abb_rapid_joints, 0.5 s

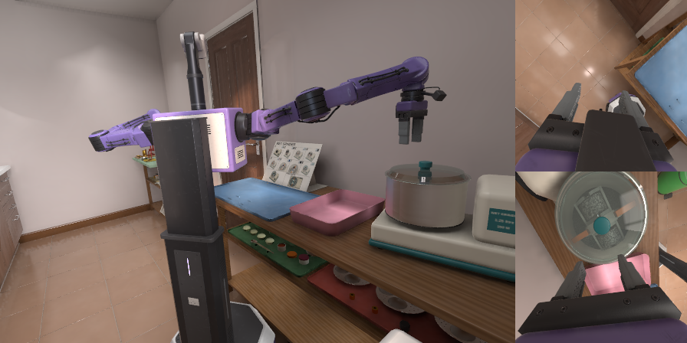R joints 73 134 111 69 51 128 26, 30 -776 345, -1 0 -100, -73 68 0, 60. L joints 122 103 75 120 -60 -107 52, 427 460 294, 34 0 -94, 0 -100 0, 72. Torso joints 800. Base. Camera -932 -547 463, 93 30 -22, 29 -96 -7
T_ROB_R: MoveAbsJ [73.1,133.5,111.3,69.1,51.4,128.3,25.7], vmax, fine, tool0;
T_ROB_R: g_MoveTo 59.7;
T_ROB_L: MoveAbsJ [121.7,102.7,74.9,120.3,-60.2,-106.7,51.7], vmax, fine, tool0;
T_ROB_L: g_MoveTo 72.1;
Set_torso [800.5];
Set_base [0.0,0.0,0.0];

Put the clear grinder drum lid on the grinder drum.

T_ROB_R: MoveAbsJ [72.7,134.0,116.1,84.0,52.0,132.4,38.5], vmax, fine, tool0;
T_ROB_L: MoveAbsJ [121.7,102.7,75.0,120.4,-60.2,-106.8,51.8], vmax, fine, tool0;
